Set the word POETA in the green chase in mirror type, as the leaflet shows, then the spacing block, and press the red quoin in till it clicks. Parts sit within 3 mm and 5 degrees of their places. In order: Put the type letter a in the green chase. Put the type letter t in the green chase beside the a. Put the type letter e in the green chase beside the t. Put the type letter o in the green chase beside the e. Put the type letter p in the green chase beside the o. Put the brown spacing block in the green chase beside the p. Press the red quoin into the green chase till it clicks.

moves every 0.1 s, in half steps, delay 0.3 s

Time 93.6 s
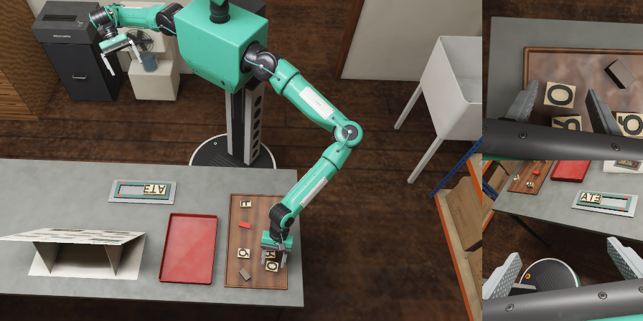C555 R391753540542565437412514456110e352768651 L538837366490586451402500520062e603756458

L501516503
hold
hold
L501496503
hold
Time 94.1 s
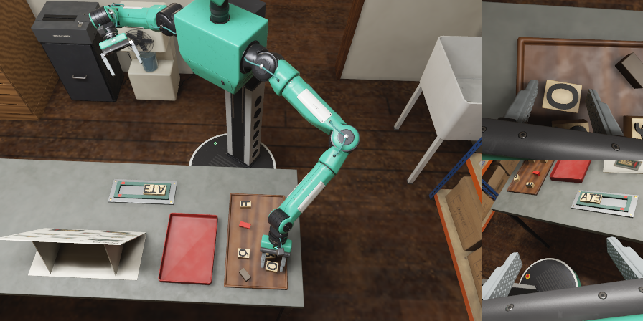C555 R391753540542565437412514456110e352768651 L538844366490586451402500520062e601759457

hold
L499498502500502500467
hold
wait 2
L501486503
L501464503
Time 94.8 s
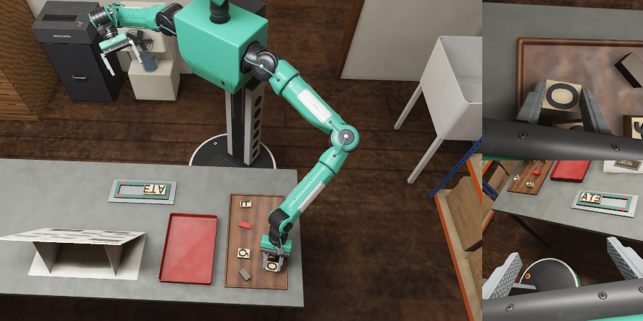C555 R391753540542565437412514456110e352768651 L538844366489586451402500521044e601758457

L482446513501504498500
L450442533502514496500
L421454550503522495500
L400472561504526493500
L391486566502528492500
L388486567497530492500
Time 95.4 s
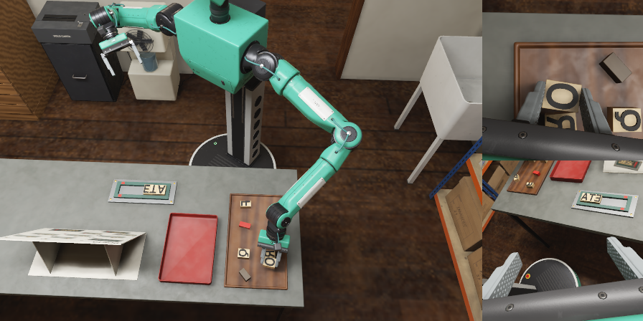C555 R391753540542565437412514456110e352768651 L531833370488587452404501527044e602755457

L388484567497530492500
L390484568497530492500
L390484568496530491500e446532470
L387486568496530491500
L388486567499530493500
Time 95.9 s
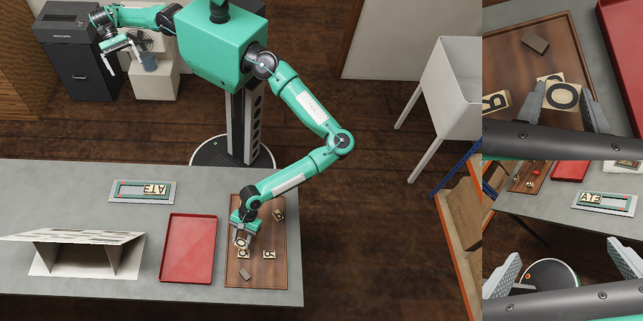C555 R391753540542565437412514456110e352768651 L502829387482588456415509551044e593764452

L390490568501532494500
L389494569502532496500
L389500569504532497500
L389502569505532498500e412528478
L388506571509534500500e411524482
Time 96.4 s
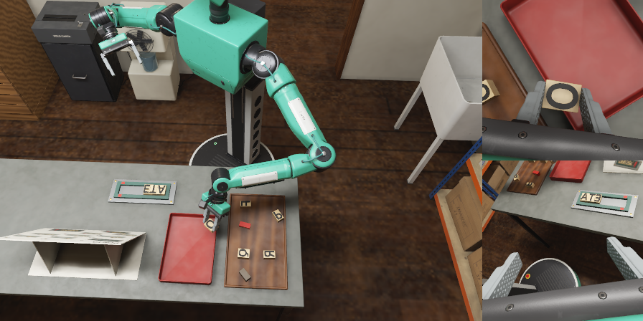C555 R391753540542565437412514456110e352768651 L472826405476589460433515573044e575773444

L388510571510534503500e412526487
L388512571511536505500e411528493
L389512569510534507500e412524496
L391512570509534509500e411524502
L391512570508534511500e411524507
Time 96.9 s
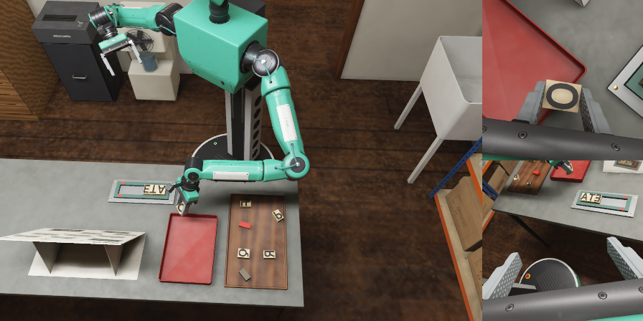C555 R391753540542565437412514456110e352768651 L442828424466591475459510591044e551781440

L391508570508534511500
L394508568506532510500
L401508562502530510500
L423510551500524509500
L452514534499514506500
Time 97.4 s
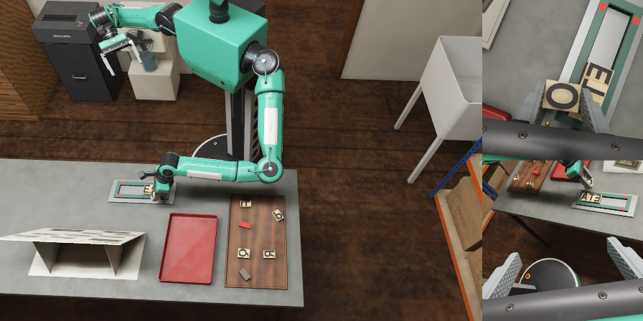C555 R391753540542565437412514456110e352768651 L412831442455589495489500599044e528786442

L478514516498506504500
hold
L503500499
hold
hold
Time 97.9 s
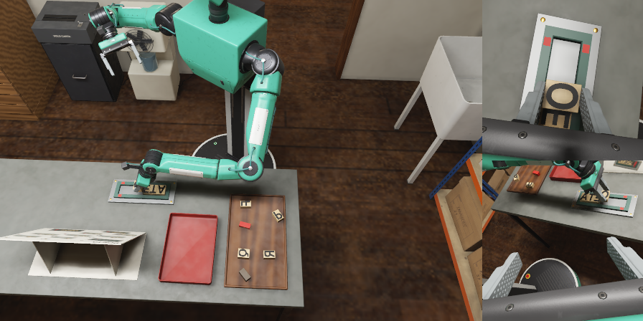C555 R390753540542565437412514455110e352768651 L396835452450586502504500600044e517789445

hold
hold
L505498498
hold
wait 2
L503510499500502500500
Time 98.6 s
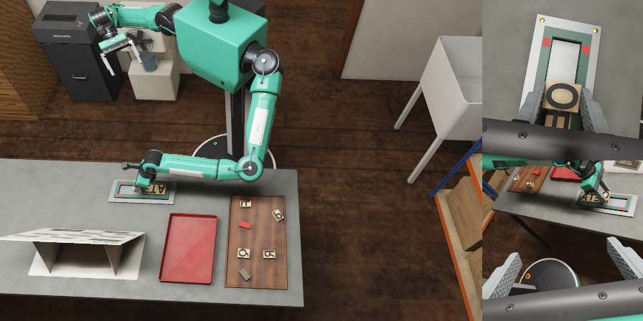C555 R390753540542565437412515456110e352768651 L397835451450586502504500600044e518789445

L504524497
L504528497
L503522499
L504516500499500502500
L507512499
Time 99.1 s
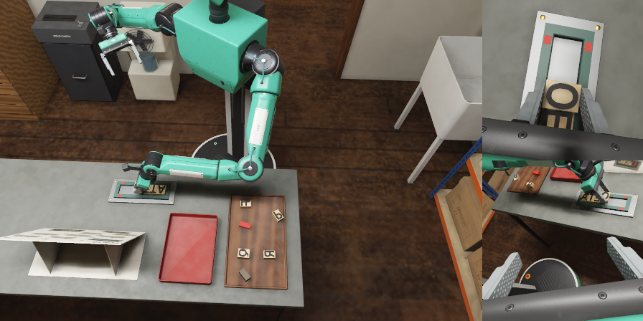C555 R390753540542565437412514456110e352768651 L397839451450587503505500600044e518790446

L507504499
hold
hold
L503500499500500500518
hold
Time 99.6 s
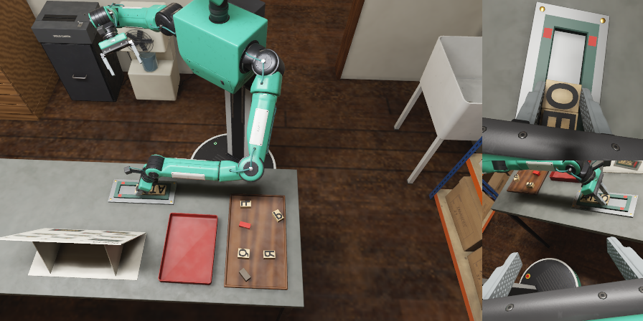C555 R391753540542565437412515455110e352768651 L397842451449586503505500600044e519791446

hold
hold
L503496504
L504476502
L512456499500498500500
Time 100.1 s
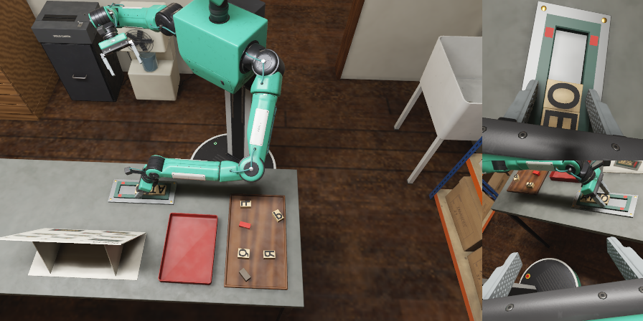C555 R391753540542565437412514455110e352768651 L397842450449586503505500600062e519791446

L545446491499494497500
L582452483497490496500
L613466476495486493500
L627480475491484491500
L631486472488484489500
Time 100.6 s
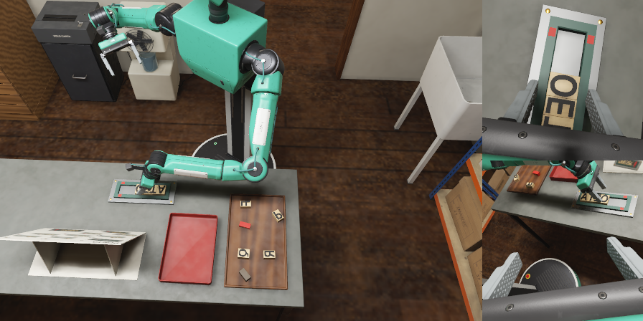C555 R390753540542565437412515455110e352768651 L406833449450587500501501600062e527788443

L631486472485482486500
L632484470483480485500
L632482470484480487500
L633484471485482490500
L632488473487482491500e606454516
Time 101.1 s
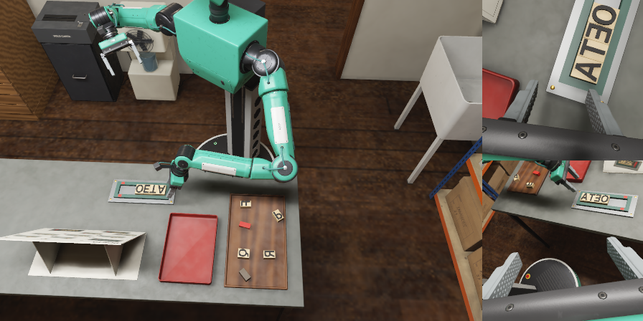C555 R391753540542565437412515455110e352768651 L439828441461590482486514598062e553781441

L632492473491482495500e611446525
L630494474496484500500
L629500475499486502500
L628504477504488506500
L628508477509488509500
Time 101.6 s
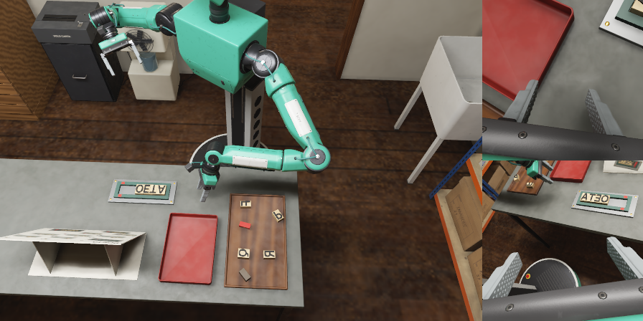C555 R391753540542565437412515455110e352768651 L474825434470590467471524593062e583768447

L627510479512490513500
L623512479513490513500
L624512480513490513500
L624512480513490513500
L623510479512492511500
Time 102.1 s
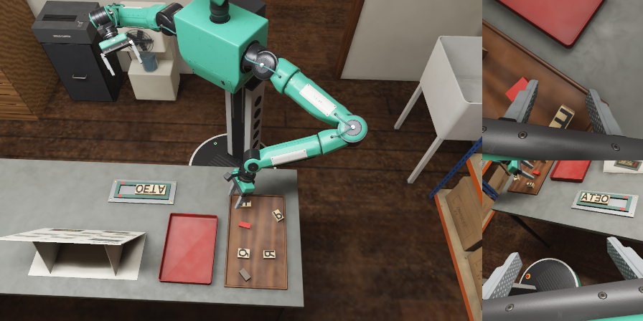C555 R391753540542565437412514455110e352768651 L507827428465589471460514591062e611744464

L618506479509490509500e527432549
L608504481507490508500e518446540
L583500486504492504500
L555500492502494501500
L526498497
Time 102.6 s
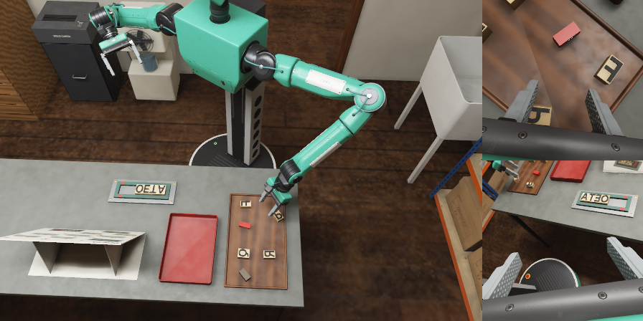C555 R391753540542565437412514455110e352768651 L538830422459588476451501587062e620722478

L509498500
hold
hold
hold
L499498502
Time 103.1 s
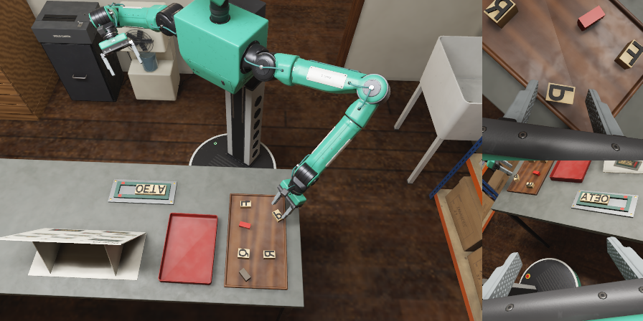C555 R391753540542565437412514456110e352768651 L546830421459588476449500586062e620719480

L498498504
L496498504
hold
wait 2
L502516501
L502534501
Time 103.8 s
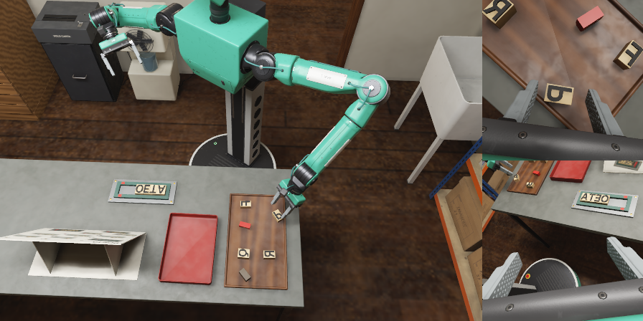C555 R391753540542565437412514456110e352768651 L545830421459588476449500586062e620719480

L502546501
L502546501
L502540501
L499528502
L501516503
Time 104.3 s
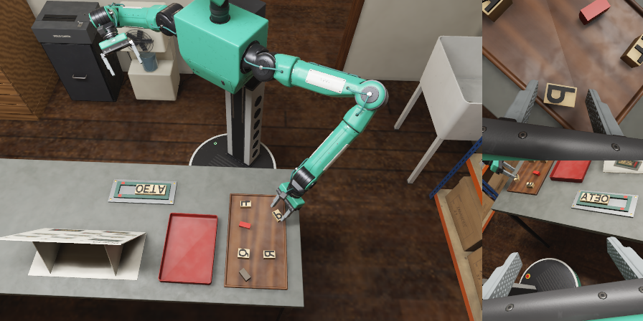C555 R391753540542565437412514456110e352768651 L546839421459588476449500586062e619724476

hold
hold
hold
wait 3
L502496501
hold
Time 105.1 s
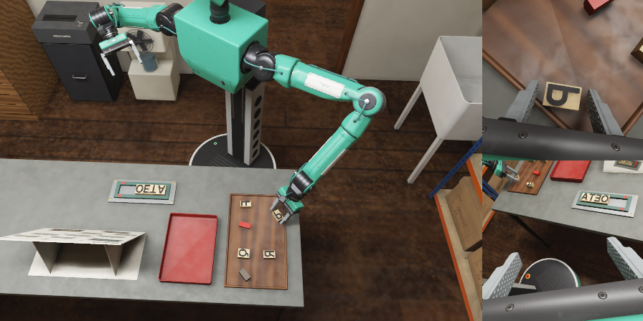C555 R391753540542565437412514456110e352768651 L546843421459588476449500586062e618727474

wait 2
L499500502500500500467
hold
L501498503
hold
L501486503
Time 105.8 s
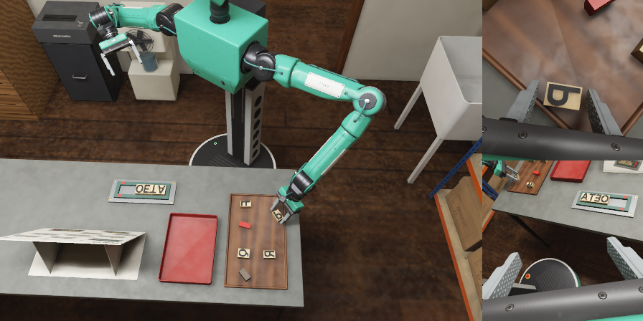C555 R391753540542565437412514456110e352768651 L546843421459588476449500586045e618727474

L499466502
L479450505498502499500
L446444513498506499500
L411454520497510496500
L388472522495510493500
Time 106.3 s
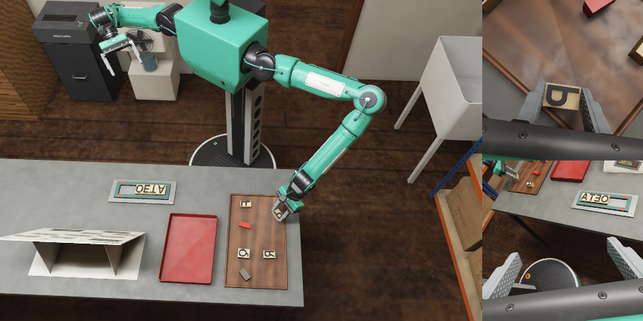C555 R391753540542565437412514456110e352768651 L545839421459588476449500586044e619724476

L379484522491510491500
L379486522488510492500
L378484524487508491500
L379482522486508488500
L379482522488508489500e419600434
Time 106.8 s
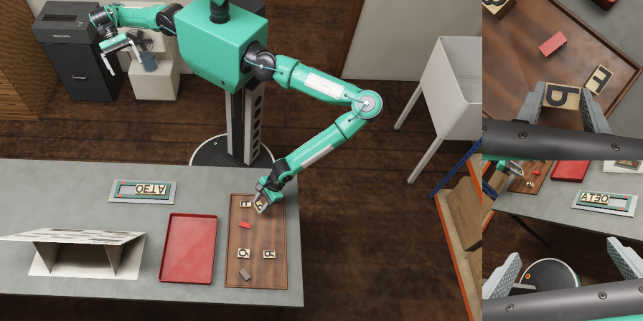C555 R391753540542565437412514456110e352768651 L519830426462589475457507590044e614737468

L376484523489510490500e404596433
L378488524489510490500e393590437
L377492526493510492500
L376494525496512494500
L377498526502514496500
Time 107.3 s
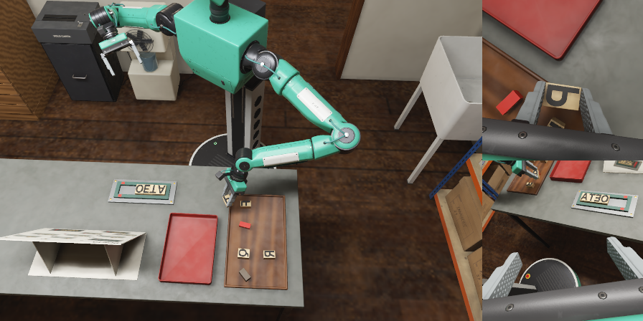C555 R391753540542565437412514456110e352768651 L487827431468589468466521592044e593763451

L376502527504514500500
L376504527507516504500
L376508529513516506500
L375512531514516507500e391526490
L375512531515518510500
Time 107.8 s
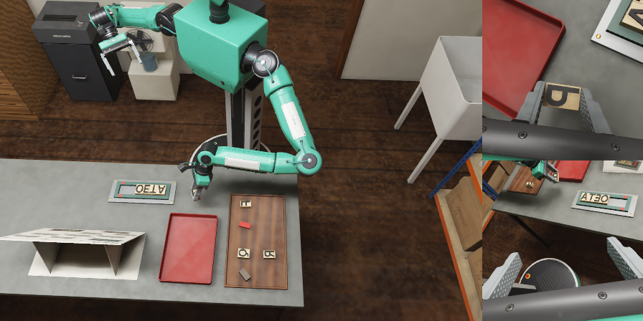C555 R391753540542565437412514456110e352768651 L453827437468590472477522595044e561779442

L376510529515518510500
L376510527514516512500
L376508527512516511500
L384508526511516510500
L390508523507514508500
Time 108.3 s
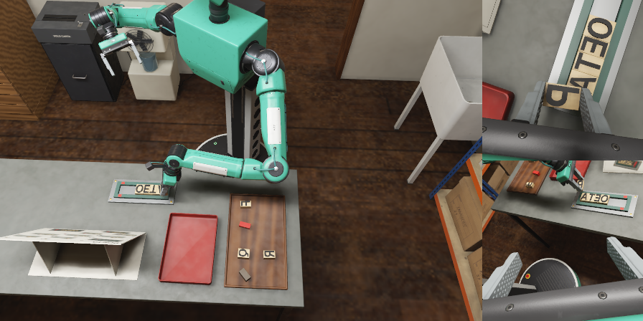C555 R391753540542565437412514456110e352768651 L419830445459591490492507599044e532785441

L412510518504510506500
L445514512500506504500
L473512504
hold
hold
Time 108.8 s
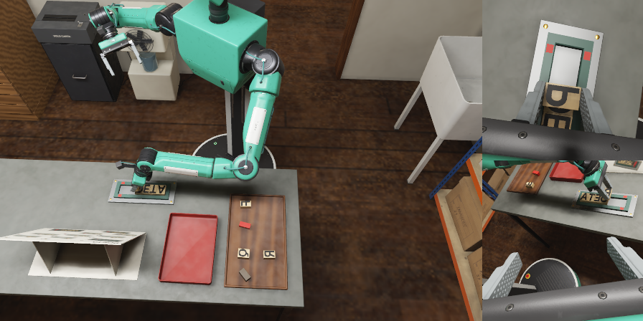C555 R390753540542565437412515456110e352768651 L391833451453588502504500600044e509787446

hold
hold
hold
hold
L504500500
hold
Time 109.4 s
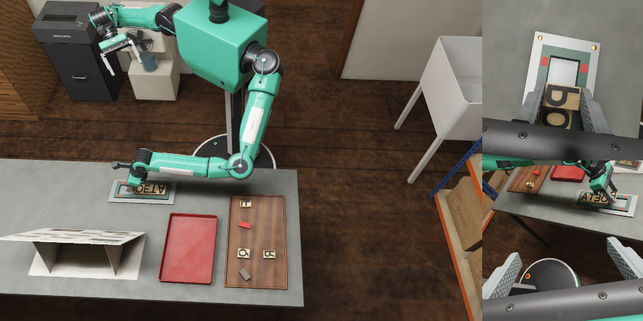C555 R390753540542565437412515456110e352768651 L388835451452588502504500600044e508788447

L504498500
hold
hold
L503512499503502499500
L501526498
L500530500
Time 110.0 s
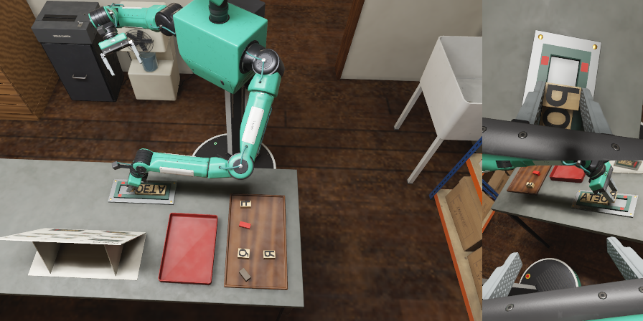C555 R390753540542565437412514455110e352768651 L389835451452588501504500600044e508788447

L502524501
L506516501
L509510500
L507504499
hold
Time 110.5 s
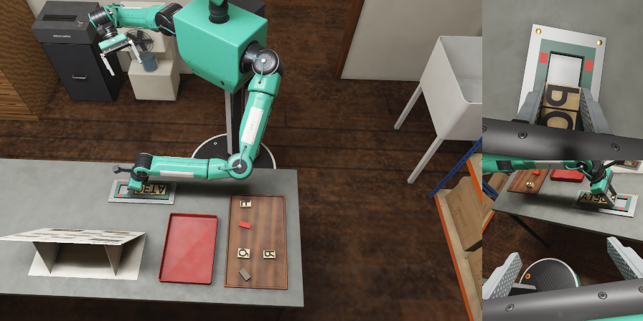C555 R390753540542565437412515456110e352768651 L389841451453588503505499600044e508790448

hold
L503498499500500500518
hold
hold
hold
L504486502
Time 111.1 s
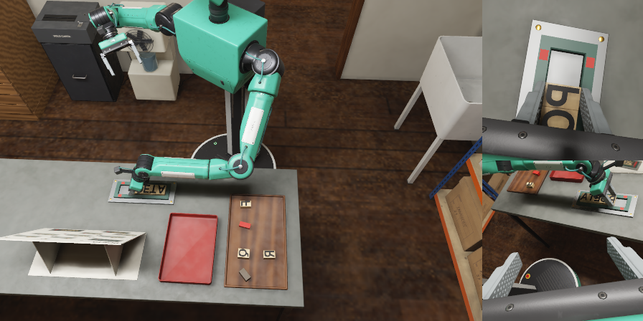C555 R390753540542565437412514455110e352768651 L389842451453588503505499600059e509790448

L504464500
L522450487498496499500
L555448463498492499500
L583460441495486497500
L600474425492482494500
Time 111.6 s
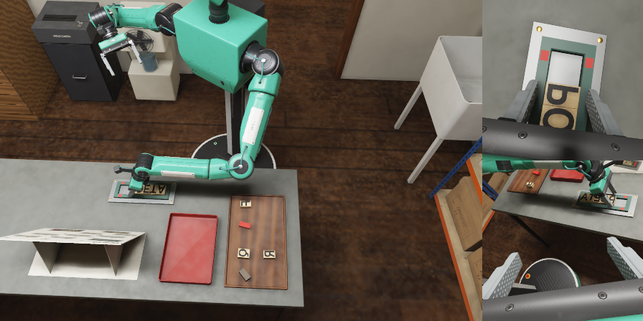C555 R390753540542565437412515455110e352768651 L390837451453588503505499600062e510788446

L608482420488480492500
L609482418485480490500
L607482422482480491500
L608482420482478491500
L609484418483478494500
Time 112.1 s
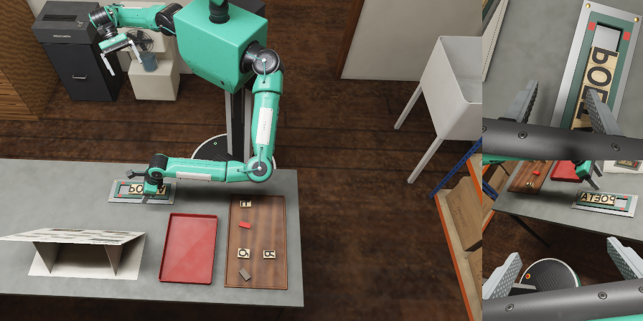C555 R391753540542565437412514455110e352768651 L413830433458590489490507599062e532782439

L609484418487480495500
L609488421489482499500
L609490421491482500500
L606496423496482503500
L603500424501484507500
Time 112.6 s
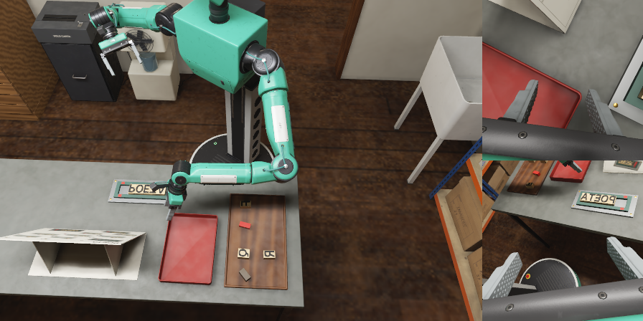C555 R391753540542565437412515455110e352768651 L441825411467589469472522594062e555776439

L602506426504486509500e577468516
L605506425508488511500e571468518
L605508425511488514500e563474521
L604512427512488515500
L601512428513488513500
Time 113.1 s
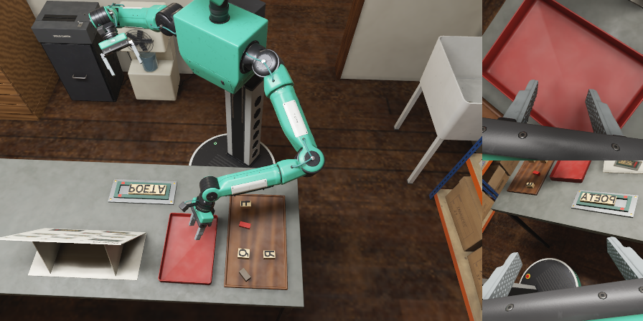C555 R391753540542565437412514455110e352768651 L469826391468587464458521588062e576768443

L601510428512488513500
L599506429510488512500
L594506433506488510500
L581502442504488506500
L557500462503492504500
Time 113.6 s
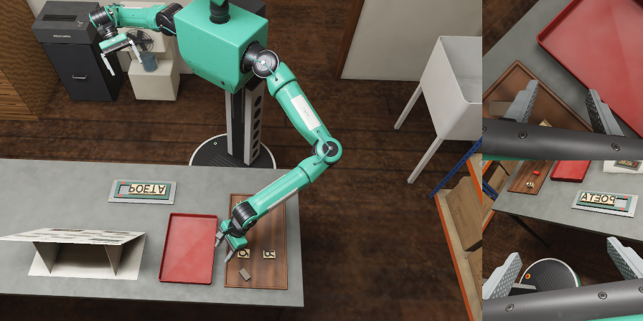C555 R391753540542565437412514456110e352768651 L496829371460587470447505585062e588764448

L533496479499494502500
L513496491
hold
hold
hold
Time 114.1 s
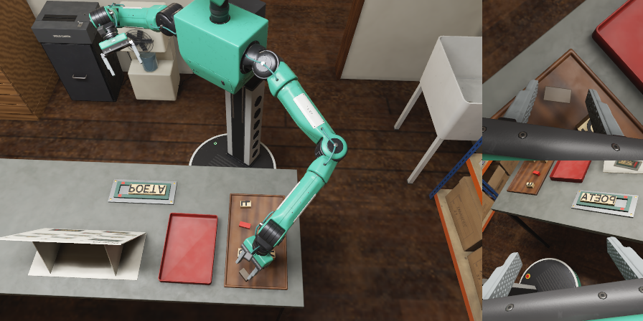C555 R391753540542565437412514456110e352768651 L512830359458586469440500580062e590763449

L501498503
hold
L500498504
L499498506
hold
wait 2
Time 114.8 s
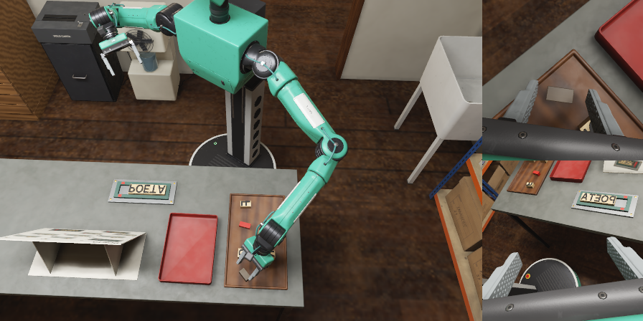C555 R391753540542565437412514456110e352768651 L512830359459586469440500580062e590763449

L498514499
L498532499500498500500
L498546499
L498548499
L499542502
L499530502
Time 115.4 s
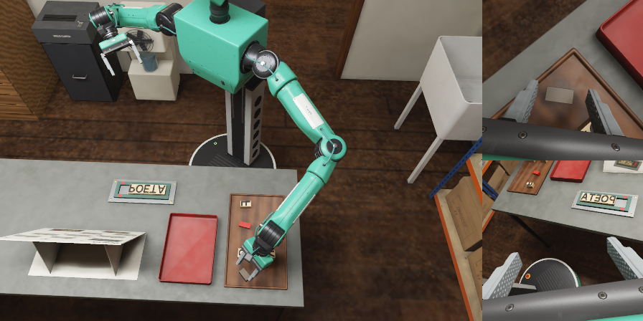C555 R391753540542565437412514456110e352768651 L511835359459586469439500580062e588766449

L499514502
hold
hold
L501498503500500500467
hold
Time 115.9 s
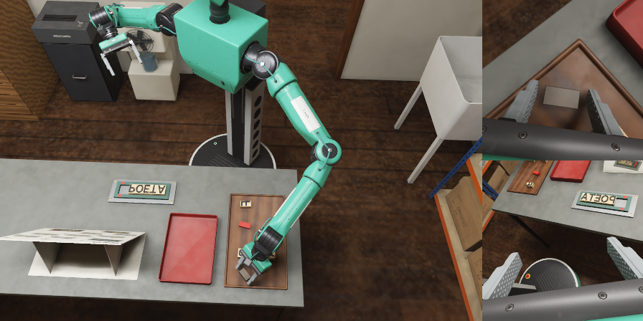C555 R391753540542565437412514456110e352768651 L511843359459586469439500580062e586769449

hold
hold
L501494503
L501476503
L496454504
L470444523501504498500
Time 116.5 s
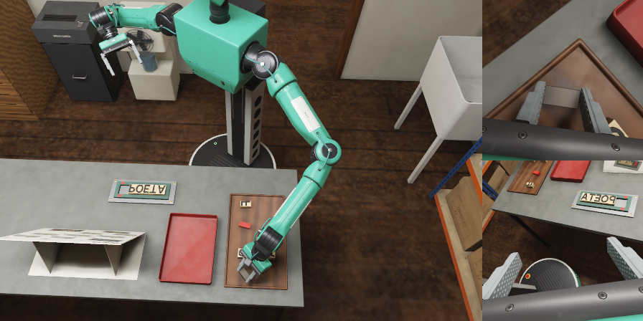C555 R391753540542565437412514456110e352768651 L511843359459586469439500580044e586769449

L442446545499508497500
L417462561496510494500
L405478569495512493500
L399486572491514491500
L399486572489512490500e462510481
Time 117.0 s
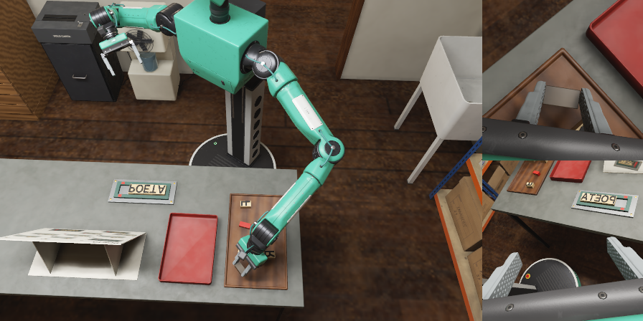C555 R391753540542565437412514456110e352768651 L503832365459586469442502582044e587765448

L400484573488512487500
L400484573488512487500
L400484573488512487500
L399486572490512488500
L399488572494512490500
